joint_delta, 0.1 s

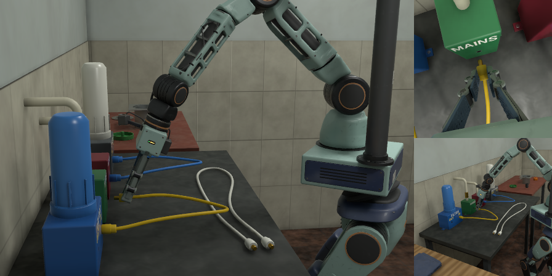R joints -28 39 22 102 -45 24 48, 471 414 906, 32 22 -92, 57 -82 0, 19. Torso joints 362. Base. Camera -274 1444 1345, 44 -87 -23, -89 -45 1

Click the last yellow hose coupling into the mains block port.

R513515515473512519476481 B500500500
